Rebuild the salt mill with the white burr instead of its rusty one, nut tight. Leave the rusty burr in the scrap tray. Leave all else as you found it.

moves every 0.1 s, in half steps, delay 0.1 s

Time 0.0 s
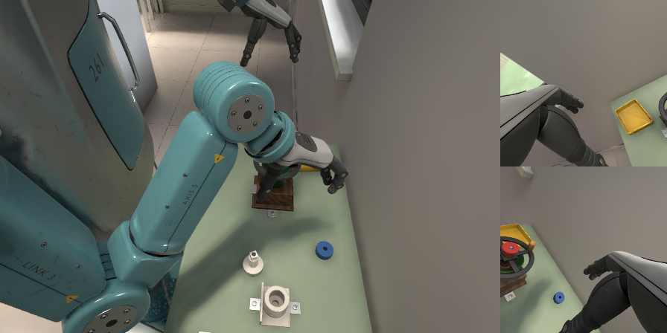C549 R522599317500600500597500525096t515488623i521606624m504606625e458599276 L512585398500600500403500475096t515512623i521394624m504394625e450555452

hold
B500504498
B500513491
B501525483
B501537475
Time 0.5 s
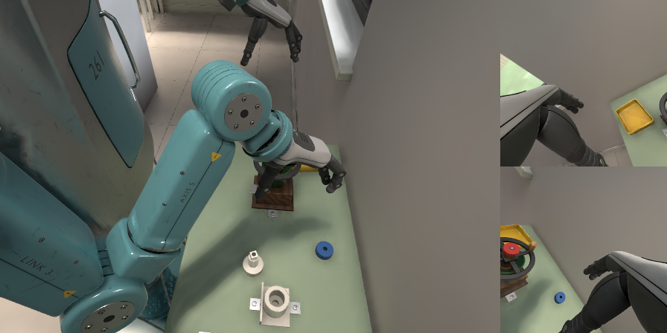C549 R520599320500600500598500522096t515488623i521606624m504606625e455599280 L513585400500600500402500478096t515512623i521394624m504394625e452555456

B501547469
B502555464
B503560460
B503562458
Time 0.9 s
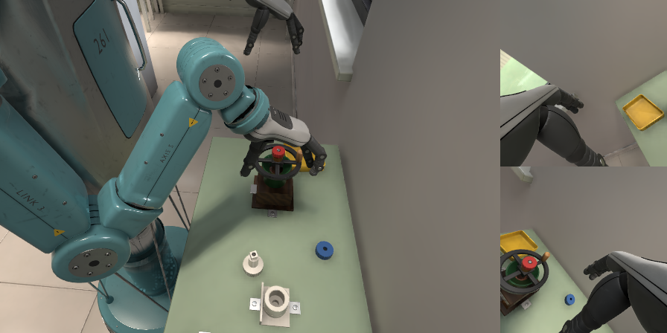C549 R514599332500600500599500511096t515488623i521606624m504606625e445599300 L515585413500600500401500488096t515512623i521394624m504394625e461555475

B503562459
B503559461
B502553464
B502545469
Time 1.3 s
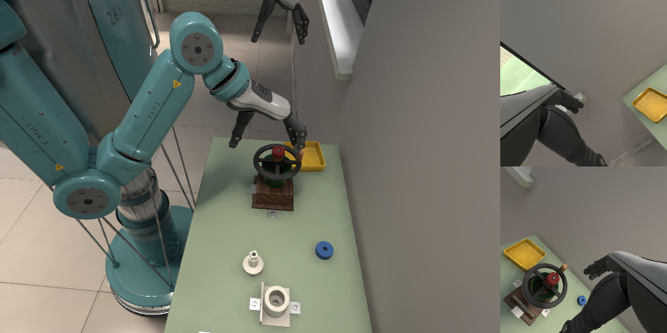C549 R508599347500600500600500499096t515488623i521606624m504606625e436599323 L520585427500600500400500501096t515512623i521394624m504394625e474555495

B501536476
B501525484
B500512492
hold
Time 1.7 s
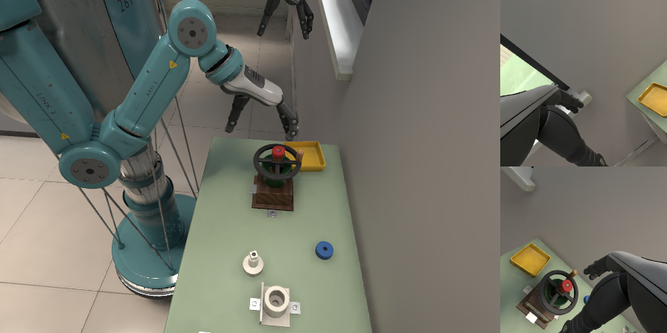C549 R507599354500600500600500494096t515488623i521606624m504606625e433599334 L522585434500600500400500506096t515512623i521394624m504394625e480555504

hold
hold
hold
hold
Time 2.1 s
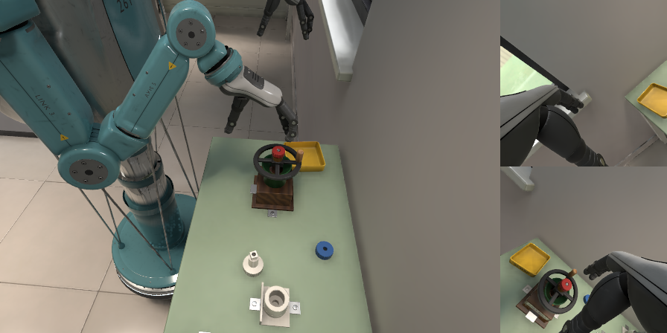C549 R507599353500600500600500494096t515488623i521606624m504606625e433599333 L522585433500600500400500506096t515512623i521394624m504394625e480555503

hold
hold
E490498
E465495
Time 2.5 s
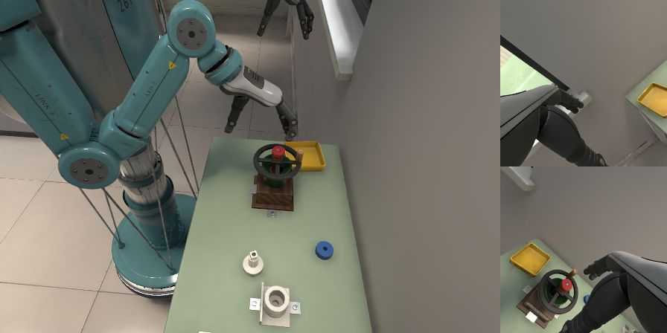C549 R506599354500600500600500494096t515488623i521606624m504606625e433599333 L522585433500600500400500506096t515512623i521394624m504394625e480555503

E434490
E411486
E406486
E422488
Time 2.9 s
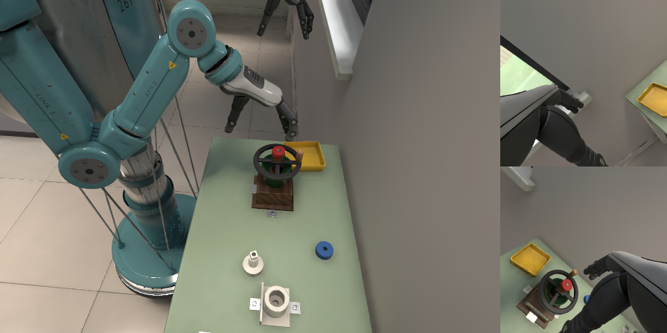C549 R506599354500600500600500494096t515488623i521606624m504606625e433599333 L522585433500600500400500506096t515512623i521394624m504394625e480555503

hold
hold
hold
hold
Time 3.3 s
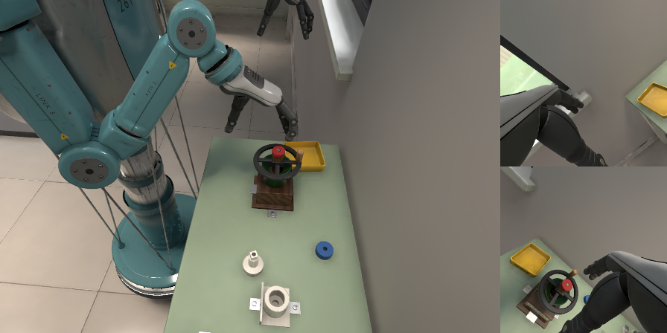C549 R506599354500600500600500494096t515488623i521606624m504606625e433599333 L522585433500600500400500506096t515512623i521394624m504394625e480555503

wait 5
Ri501500500m501500500
Ri502500500m502500500
hold
hold
hold
Ri501500500
hold
Re503498489
Re513492454
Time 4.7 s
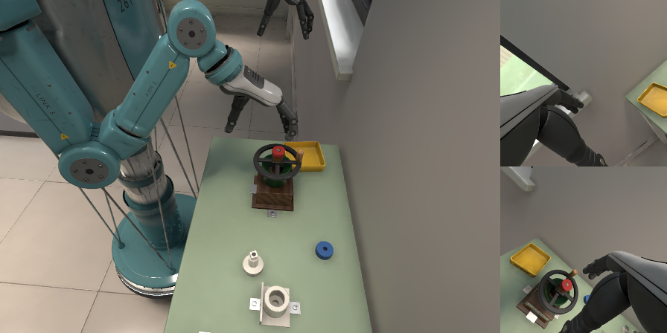C549 R506599354500600500600500494096t515488623i524605624m506606625e433599332 L522585433500600500400500506096t515512623i521394624m504394625e480555503

Re525484422
Re533476411
Re534470413
Re535462419
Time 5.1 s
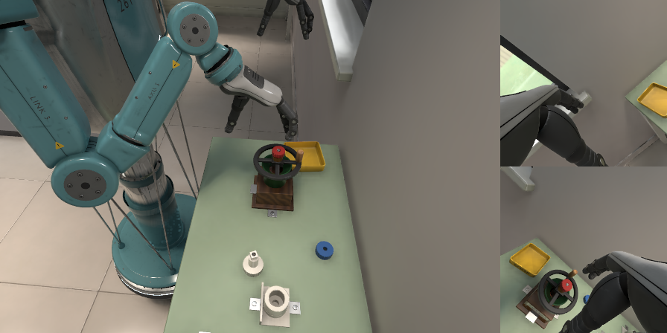C549 R507599354500600500600500494096t515488623i524605624m506606625e439594315 L522585433500600500400500506096t515512623i521394624m504394625e480555503

Re537456422
Re538452428
Re537448436
Re538444440
